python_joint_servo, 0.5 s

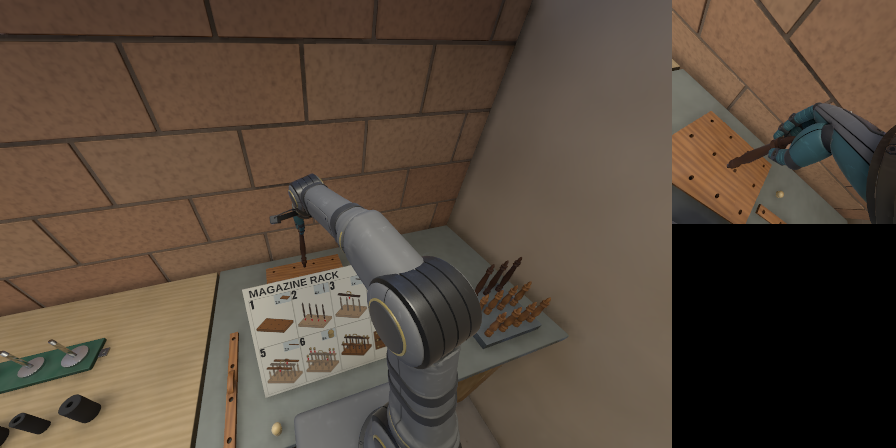R joints -15 7 -3 93 -11 41 17, 545 92 304, 5 -1 -100, 100 1 5, 11, tips 13 28 104, 20 53 105, 5 51 105. Torso joints 574. Base. Camera 23 135 719, 76 -22 -61, -28 -96 0
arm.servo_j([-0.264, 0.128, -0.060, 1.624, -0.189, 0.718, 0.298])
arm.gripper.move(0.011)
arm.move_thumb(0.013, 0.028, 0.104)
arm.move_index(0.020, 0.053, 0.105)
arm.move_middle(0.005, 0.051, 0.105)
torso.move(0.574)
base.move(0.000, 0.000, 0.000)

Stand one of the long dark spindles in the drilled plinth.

arm.servo_j([-0.472, 0.430, -0.040, 1.390, -0.400, 0.716, 0.657])
arm.gripper.move(0.000)
arm.move_thumb(0.014, 0.035, 0.102)
arm.move_index(0.019, 0.049, 0.104)
arm.move_middle(0.005, 0.048, 0.104)
